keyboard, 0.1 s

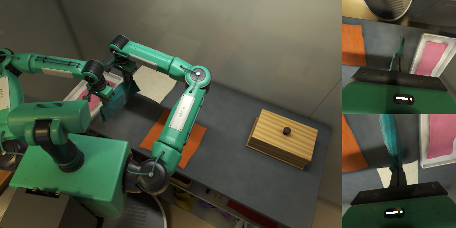R -225 949 830, 0 100 0, -87 0 50, 2. L -311 950 684, 1 100 -1, -86 1 50, 2. Base. Camera 1132, -1 84 55, 100 1 0

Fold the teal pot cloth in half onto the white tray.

-
